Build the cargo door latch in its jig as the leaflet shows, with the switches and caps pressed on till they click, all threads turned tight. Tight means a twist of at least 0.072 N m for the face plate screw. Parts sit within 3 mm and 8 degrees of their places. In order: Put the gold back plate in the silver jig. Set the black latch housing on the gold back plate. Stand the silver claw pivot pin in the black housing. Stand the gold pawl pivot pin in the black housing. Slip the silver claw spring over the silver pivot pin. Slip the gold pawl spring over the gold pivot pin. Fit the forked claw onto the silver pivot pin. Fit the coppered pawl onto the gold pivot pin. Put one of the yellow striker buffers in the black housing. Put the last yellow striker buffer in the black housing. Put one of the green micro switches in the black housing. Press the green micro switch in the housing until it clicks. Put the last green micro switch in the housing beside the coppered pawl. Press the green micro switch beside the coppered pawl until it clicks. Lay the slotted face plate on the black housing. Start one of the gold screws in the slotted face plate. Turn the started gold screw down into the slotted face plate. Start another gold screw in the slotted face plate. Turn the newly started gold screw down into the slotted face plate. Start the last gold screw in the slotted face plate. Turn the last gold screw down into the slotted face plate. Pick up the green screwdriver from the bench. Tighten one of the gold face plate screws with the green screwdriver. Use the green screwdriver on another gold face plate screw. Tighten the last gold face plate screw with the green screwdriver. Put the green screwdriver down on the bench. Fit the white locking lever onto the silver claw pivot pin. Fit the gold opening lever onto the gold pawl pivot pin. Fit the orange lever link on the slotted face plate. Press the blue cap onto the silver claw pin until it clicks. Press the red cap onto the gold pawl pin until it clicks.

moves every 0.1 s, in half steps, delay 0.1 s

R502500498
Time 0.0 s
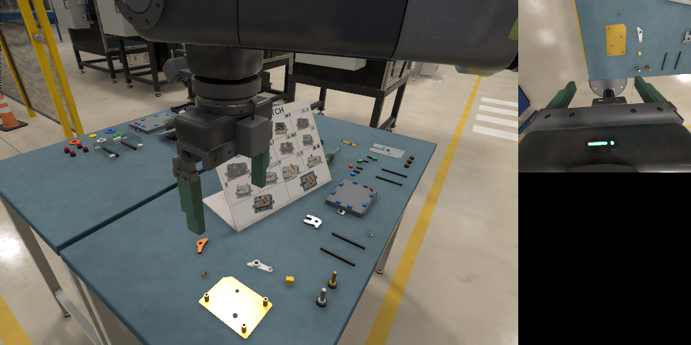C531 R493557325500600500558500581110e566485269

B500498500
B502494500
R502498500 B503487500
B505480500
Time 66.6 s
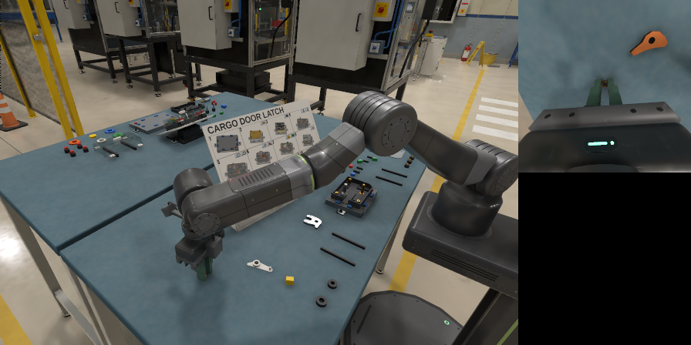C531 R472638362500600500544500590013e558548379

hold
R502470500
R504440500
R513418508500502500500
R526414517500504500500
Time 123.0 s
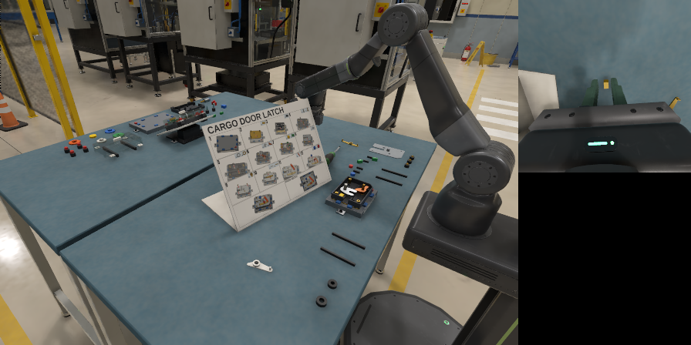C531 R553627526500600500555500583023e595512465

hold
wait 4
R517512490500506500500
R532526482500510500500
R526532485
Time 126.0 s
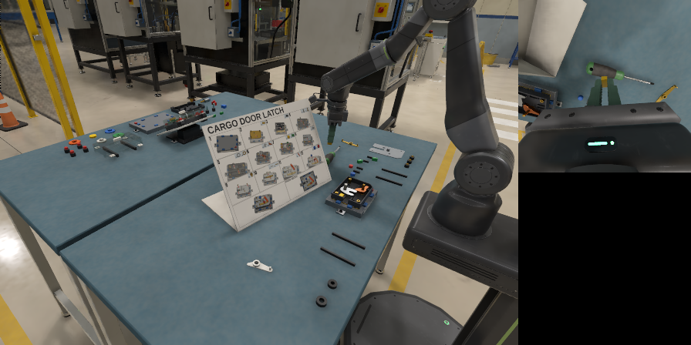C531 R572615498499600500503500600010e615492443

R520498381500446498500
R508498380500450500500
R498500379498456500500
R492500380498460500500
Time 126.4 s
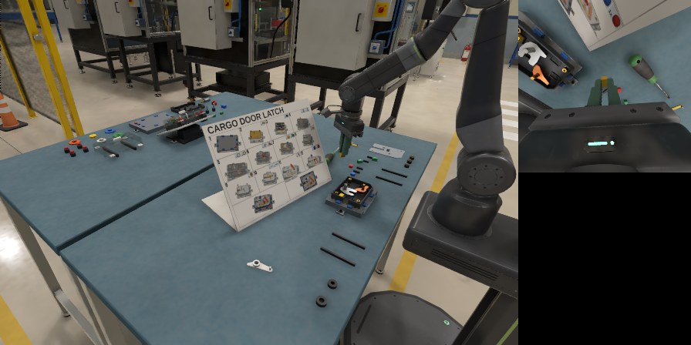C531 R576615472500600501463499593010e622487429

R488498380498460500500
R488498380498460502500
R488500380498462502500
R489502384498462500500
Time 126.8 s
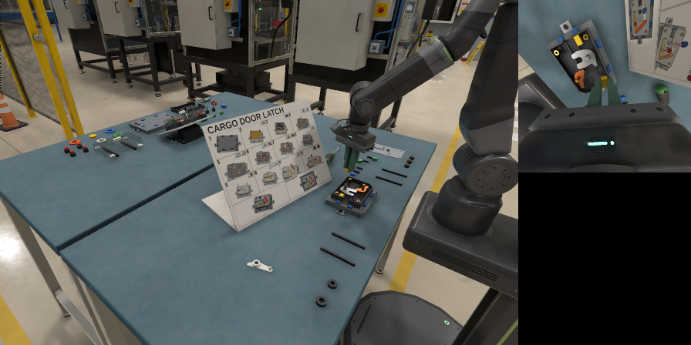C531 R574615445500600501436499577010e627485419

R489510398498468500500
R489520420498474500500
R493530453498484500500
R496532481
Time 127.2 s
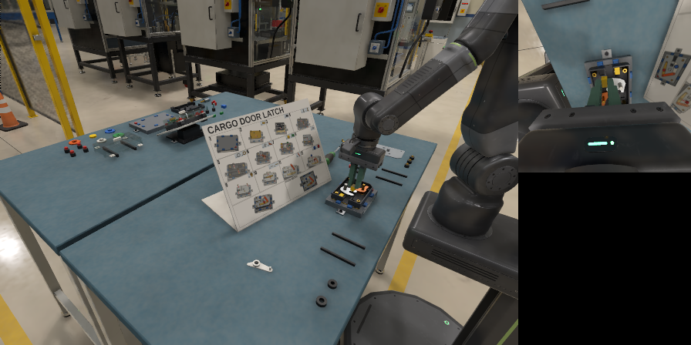C531 R572619425500600501420500560010e624486413

R498520498
hold
hold
hold
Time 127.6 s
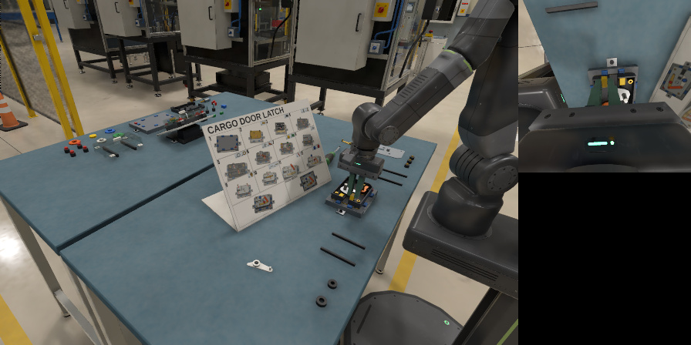C531 R572622424500600500420500560010e621487413

R500500500
hold
R500500502
R500500502
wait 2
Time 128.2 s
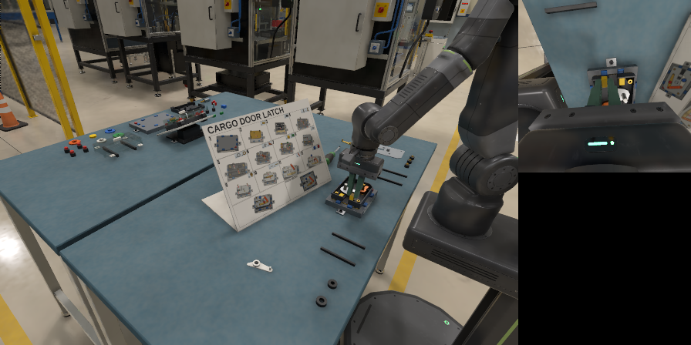C531 R571622424500600500420500560010e621487413

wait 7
R504500502
R505502507
R505502509
R505502509500498500500
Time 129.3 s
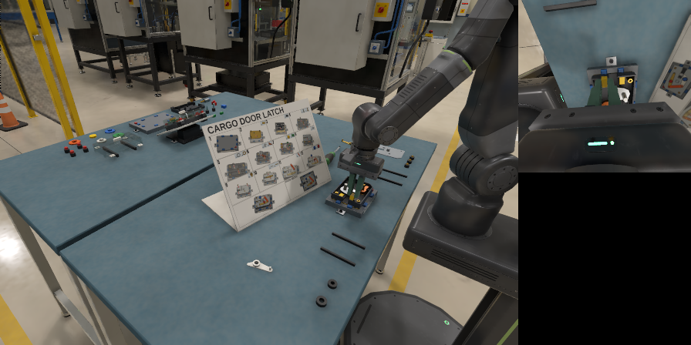C531 R572623425500600500420500560010e621487413

R507502507
R507502507
R505504507
R504506502
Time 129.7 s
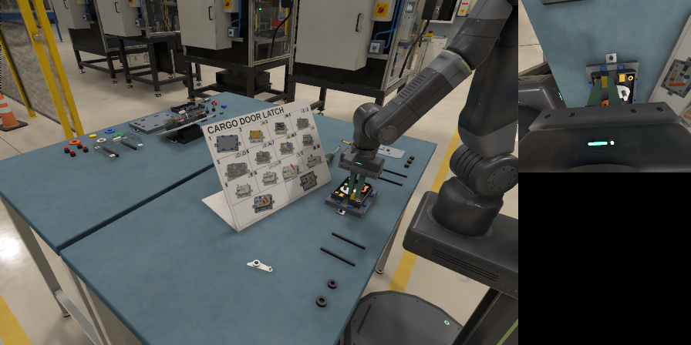C531 R573623427500600500419500559010e621487414

R502508500
R500508500
R500508500
R502506500
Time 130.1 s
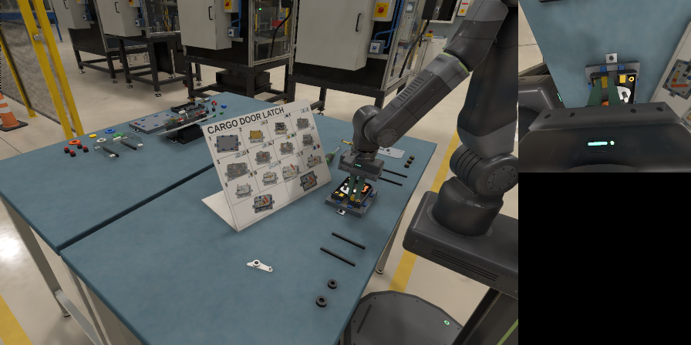C531 R573625427500600500419500559010e618487414

R502506500
R502508502
R500506502
hold
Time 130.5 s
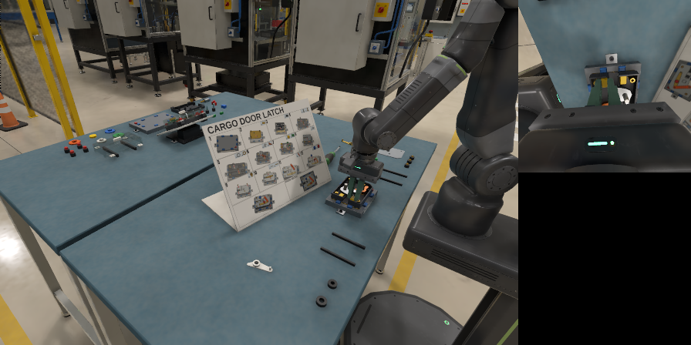C531 R573627427500600500419500559010e617488414

R502500500
R502500500
hold
R500500500500498500510
R500500500500498500505
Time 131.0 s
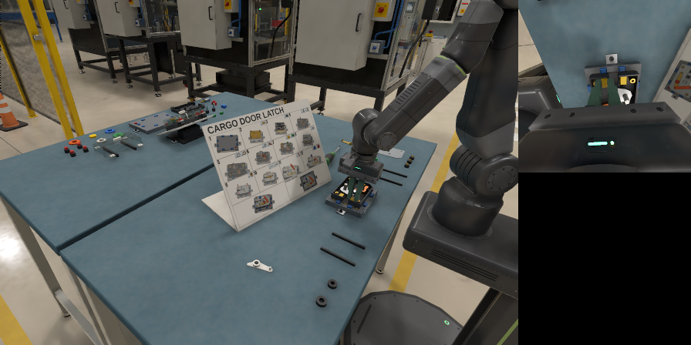C531 R573627427500600500419500559010e616488414

hold
hold
hold
hold
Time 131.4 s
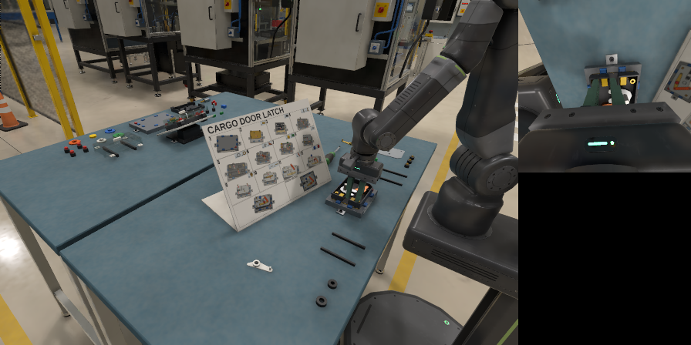C531 R573627427500600500419500558015e616488414

hold
hold
R502472500
R505446507500506500503
R516446540500528502500
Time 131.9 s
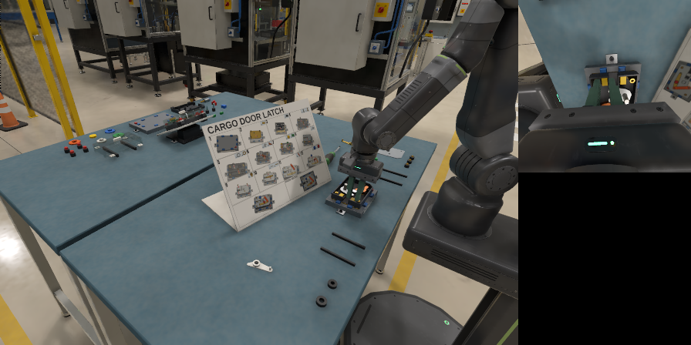C531 R573623427500600500419500559015e623486414

R527464580500554500505
R532482604500570500500
R537494613500580500503
R539500617500582500500
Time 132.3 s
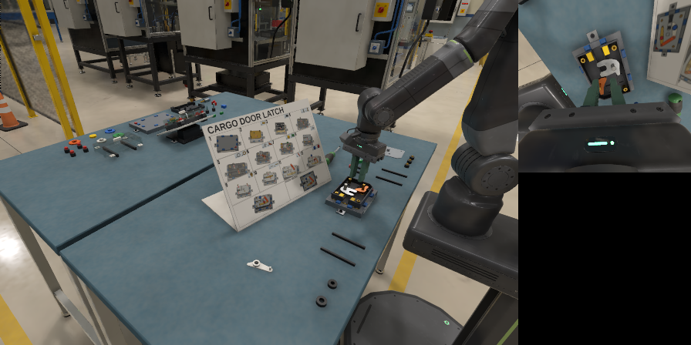C531 R579616445499600500451500587023e630485420

R541500619502582498500
R541500619502584498500
R541502619502584498505
R541502619502582498500
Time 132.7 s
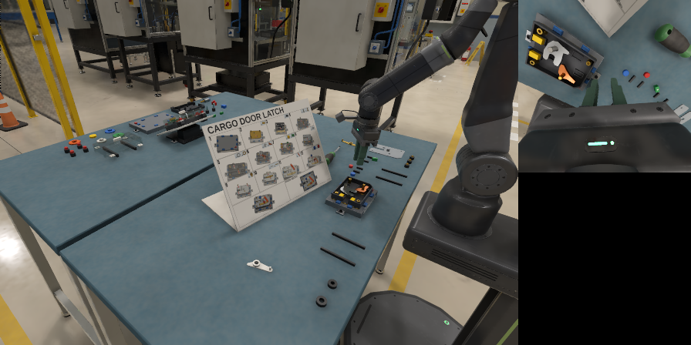C531 R586616467500600499504501600023e628485427

R539500619502582498503
R539500619502582500500
R539506613502580500500
R532528588500564498500
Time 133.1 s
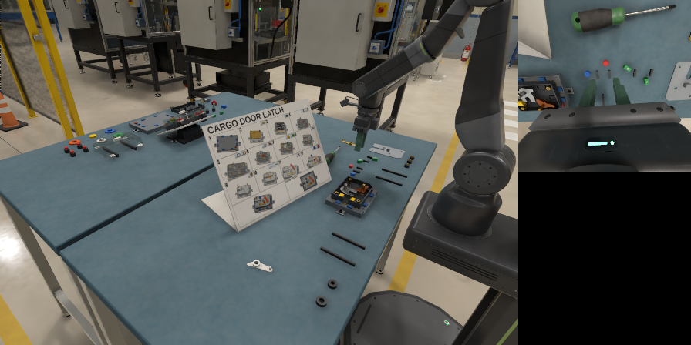C531 R596616497499600499567501574031e625489444

R521550561500542498500
R511552531502522498500
R503540508
R500522498
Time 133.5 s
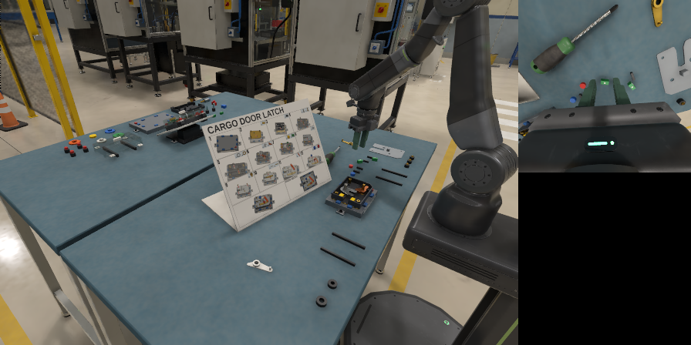C531 R599626508500600499585500553031e619495455

hold
hold
hold
hold
hold
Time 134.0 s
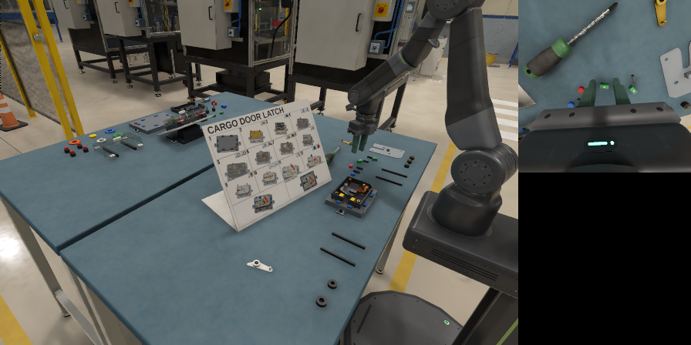C531 R599628508500600500585500553031e619495456

R500498496
hold
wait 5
R510512483500518500500
R518526468500534500500
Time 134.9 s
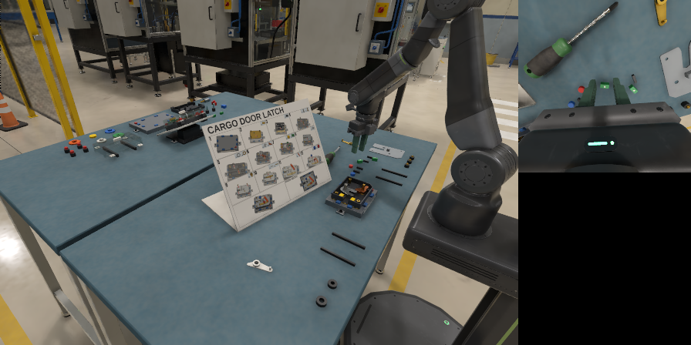C531 R599628507500600500586500551031e619495455

R515532472500528500500
R508532485500514500469
R503520492
hold
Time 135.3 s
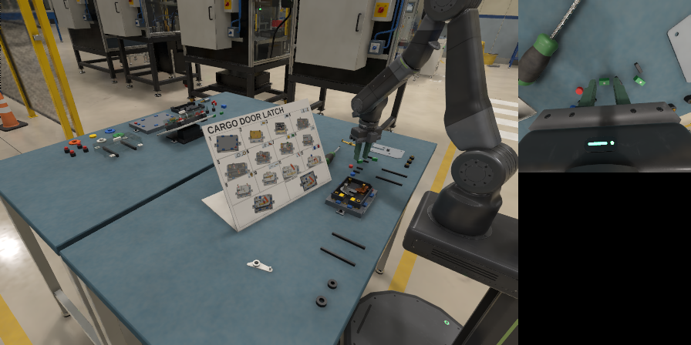C531 R602635503500600500593500536031e617497458

hold
hold
hold
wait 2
R500474498
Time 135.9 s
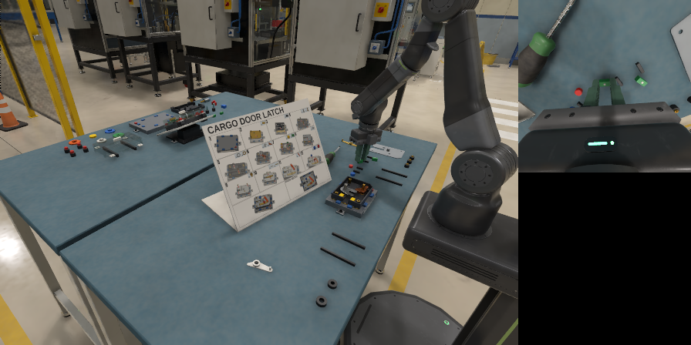C531 R602635502500600500593500536019e617497458

R500448498
R497426492
R490420481500496500500
R473438451500484500500
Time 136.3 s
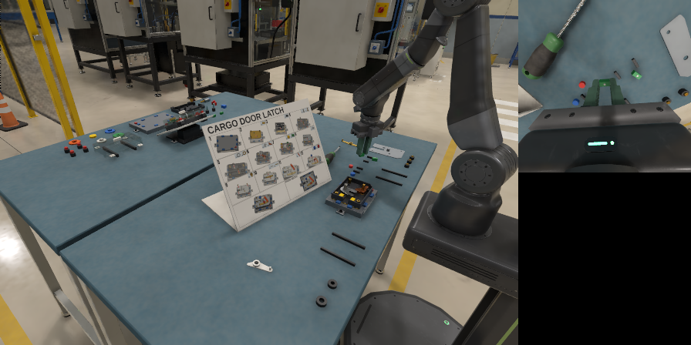C531 R601623501500600500593500536019e624490447

R456466423500474500500
R446486405500470500500
R443496401500468502500
R441500399498466502500
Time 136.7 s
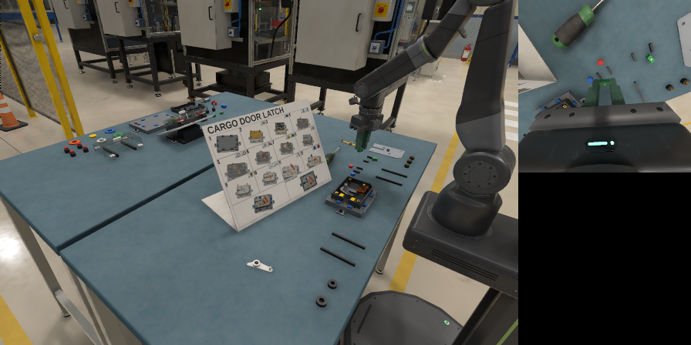C531 R592616484501600501585499553019e626487433

R443500399498466500500
R443500401498468500500
R445502403498468502500
R453512416498472502500
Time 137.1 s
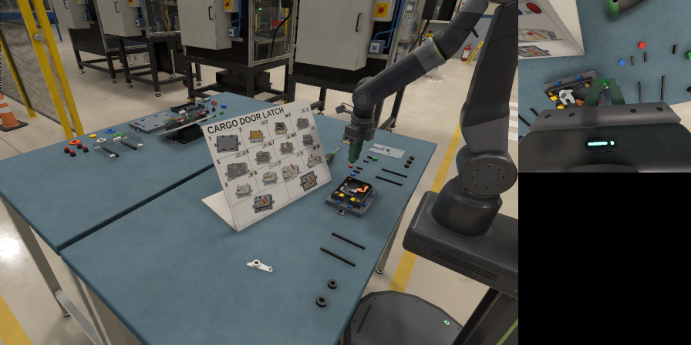C531 R579616463501600501569499573019e625486425

R463524435498478502500
R478532463
R491532487500496500500
R498520498
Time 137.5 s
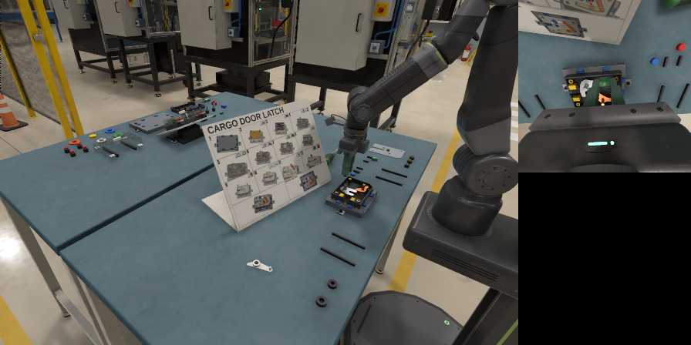C531 R572621451500600500558500581019e618488423

hold
hold
hold
R502500500
hold
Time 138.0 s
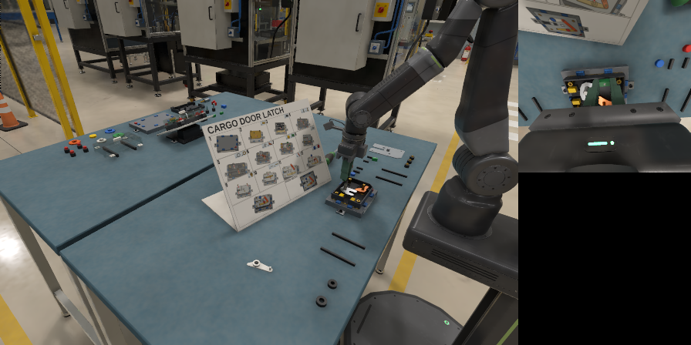C531 R572623451500600500558500581019e617488423

R502500502
R502500502
R502500500
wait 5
R502500498
R506502497
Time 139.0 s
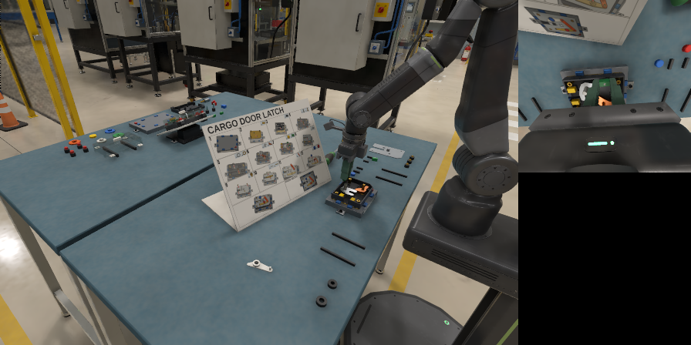C531 R572623451500600500558500581019e617488423

R509502495
R509502495
R509502495
R511502495
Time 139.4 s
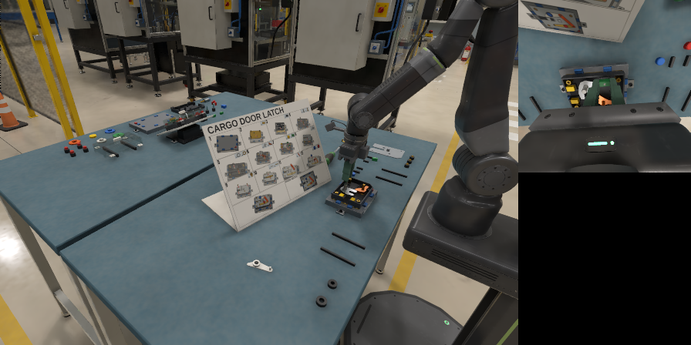C531 R574624450500600500558500581019e618488423

R508504497
R504508498
R502510500
R500510500
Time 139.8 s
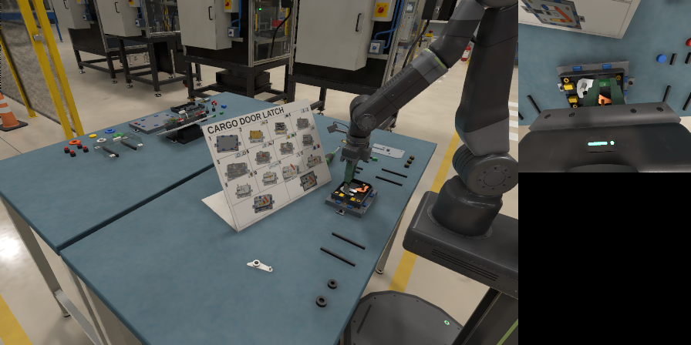C531 R575625449500600500558500581019e616488423

R500510500
R502510500
R502506500
hold
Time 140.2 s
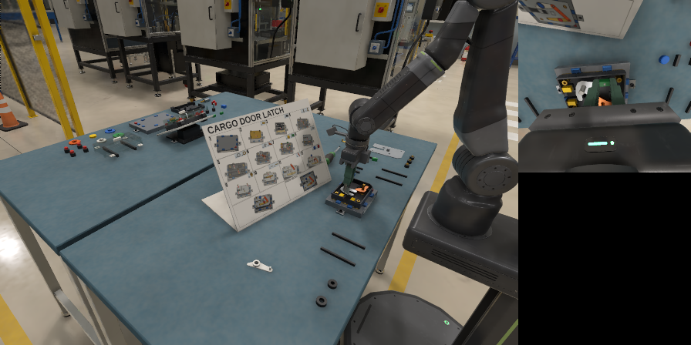C531 R575627449500600500558500581019e614489424

hold
R502500500500500500510
R502500500500500500505
hold
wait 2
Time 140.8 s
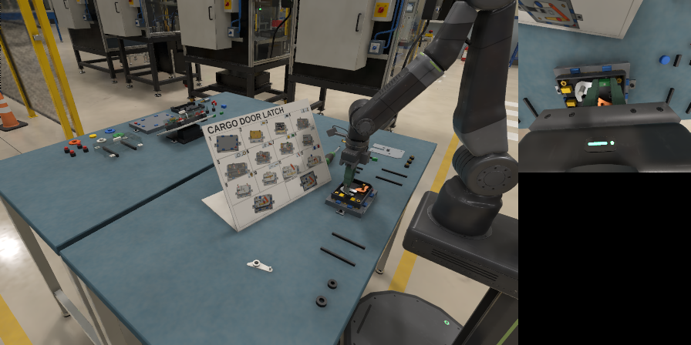C531 R575627449500600500558500581024e614489424

hold
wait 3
R500498500
R500496500500500500485
hold
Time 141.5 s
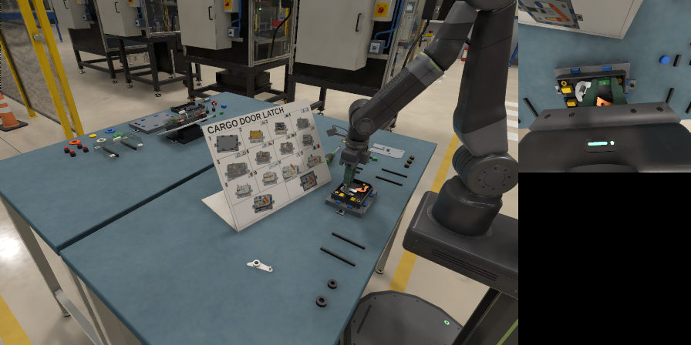C531 R575627449500600500558500581024e614489424

hold
hold
hold
hold
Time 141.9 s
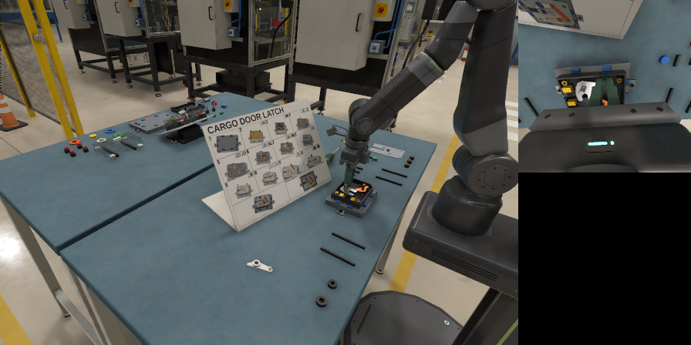C531 R575627449500600500558500581008e615489424

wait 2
R502506500
R502510500
R502512500
R500514500
R500514500
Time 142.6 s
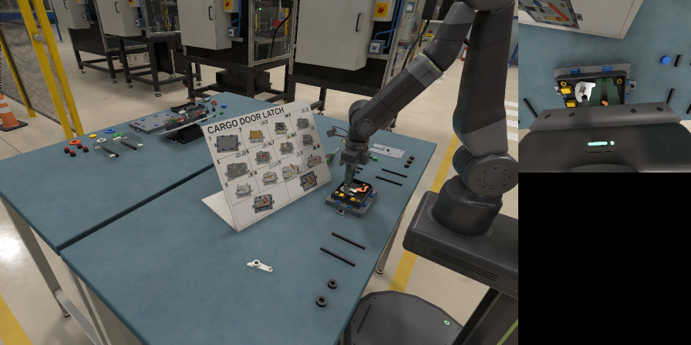C531 R575628449500600500558500581008e613489424

R500516500
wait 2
R502492500
R504466502
R512442515500496502500
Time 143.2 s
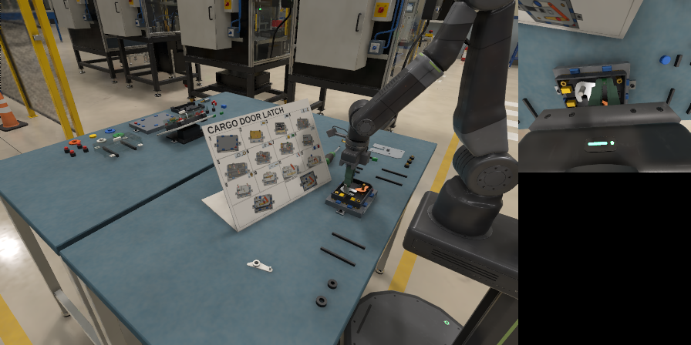C531 R575626449500600500558500581008e617488423

R524438533500494502503
R541460561500490500500
R557486583500484498505
R564500594500482498500
